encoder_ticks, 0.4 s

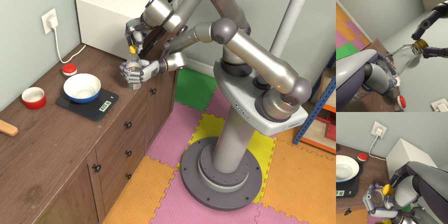R joints -31 42 73 -50 95 121, 559 -156 249, 0 0 -100, 15 -99 0, 25, tips 17 28 137, 24 74 138, 6 65 137, -11 28 71. L joints -50 73 83 55 -76 55, 598 -188 137, 83 -56 5, -56 -83 6, 5, tips 16 -41 133, 24 -67 135, 5 -58 134, -13 -65 132. Camera 908 775 997, -33 -58 -75, -91 41 9
1693,2522,2881,1483,3129,3422,25,17,28,137,24,74,138,6,65,137,-11,28,71,1483,2877,2992,2671,1178,2673,5,16,-41,133,24,-67,135,5,-58,134,-13,-65,132

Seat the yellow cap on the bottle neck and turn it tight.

1715,2360,3149,1370,2784,3126,43,16,23,137,26,85,138,5,83,137,-11,29,81,1482,2877,2990,2673,1176,2667,0,18,-60,126,23,-54,132,5,-58,134,-13,-64,132
